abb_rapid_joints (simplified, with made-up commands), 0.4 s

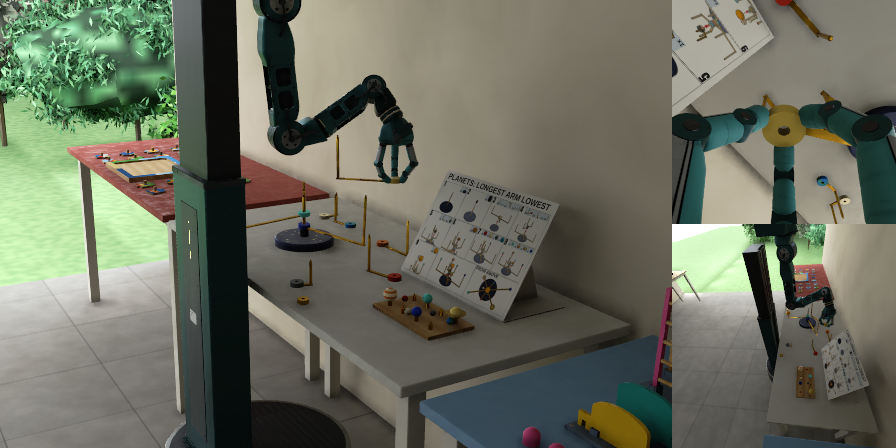R joints 12 -2 125 -30 -94 -141, 368 -119 249, -1 -1 -100, -48 88 0, 28, tips 0 -22 151, 19 11 151, -19 11 151. Torso joints 834. Base. Camera -878 -1993 769, 47 84 -28, 87 -49 0
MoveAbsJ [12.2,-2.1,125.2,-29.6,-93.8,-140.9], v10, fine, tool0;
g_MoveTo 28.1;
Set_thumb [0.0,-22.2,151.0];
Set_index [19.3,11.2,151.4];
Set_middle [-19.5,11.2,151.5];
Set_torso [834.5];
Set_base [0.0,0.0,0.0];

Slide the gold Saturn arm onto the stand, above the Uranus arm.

MoveAbsJ [-6.8,-9.7,136.7,-30.3,-98.2,-141.1], v300, fine, tool0;
g_MoveTo 13.1;
Set_thumb [0.0,1.7,138.0];
Set_index [-12.6,-6.8,129.4];
Set_middle [12.5,-6.7,129.5];
